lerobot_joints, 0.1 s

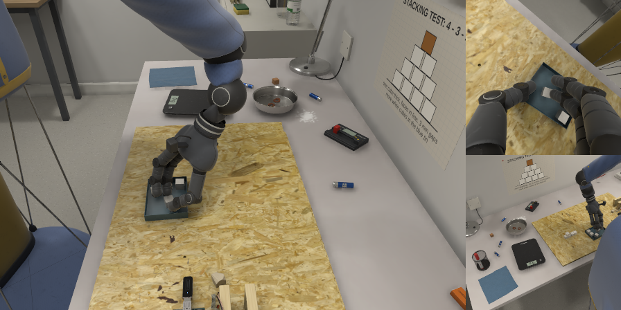R joints 107 8 -133 98 -68 36 27, 626 -80 56, -44 -26 -86, -75 63 19, 26, tips 0 -25 176, 15 24 178, -15 24 178. Torso joints 636. Base. Camera 888 -633 613, -17 78 -60, 98 21 0
{"j1.pos": 107.5, "j2.pos": 8.3, "j3.pos": -133.1, "j4.pos": 98.2, "j5.pos": -68.1, "j6.pos": 36.4, "j7.pos": 26.6, "grip.pos": 17, "thumb_x.pos": 0.0, "thumb_y.pos": -25.2, "thumb_z.pos": 176.4, "index_x.pos": 15.2, "index_y.pos": 23.8, "index_z.pos": 178.1, "middle_x.pos": -15.2, "middle_y.pos": 23.5, "middle_z.pos": 178.4, "t1.pos": 635.5, "forward.pos": 0.0, "left.pos": 0.0, "turn_left.pos": 0.0}

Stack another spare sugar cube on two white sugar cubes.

{"j1.pos": 108.2, "j2.pos": 6.6, "j3.pos": -132.2, "j4.pos": 96.9, "j5.pos": -68.8, "j6.pos": 38.1, "j7.pos": 26.8, "grip.pos": 17, "thumb_x.pos": 0.0, "thumb_y.pos": -25.3, "thumb_z.pos": 176.4, "index_x.pos": 15.2, "index_y.pos": 23.6, "index_z.pos": 177.8, "middle_x.pos": -15.2, "middle_y.pos": 23.9, "middle_z.pos": 178.4, "t1.pos": 636.1, "forward.pos": 0.0, "left.pos": 0.0, "turn_left.pos": 0.0}
